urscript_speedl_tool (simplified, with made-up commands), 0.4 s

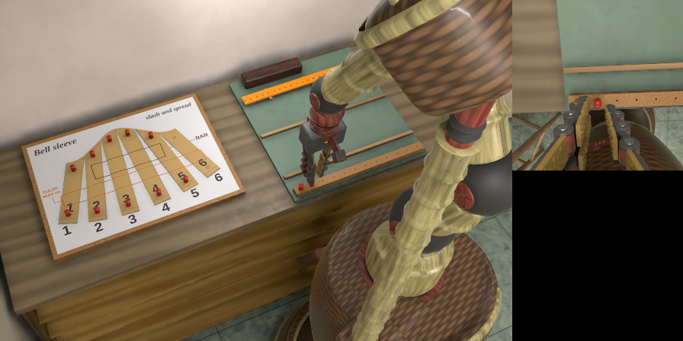R 171 1206 835, -1 100 0, 91 1 41, 19. Base. Camera 1291, 2 82 57, 100 -3 0

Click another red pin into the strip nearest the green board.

speedl(in_tool([0.001, 0.002, 0.035, 0.00, 0.00, 0.00]), a=5)
rq_move(218)
set_base([0.000, 0.000, 0.000])
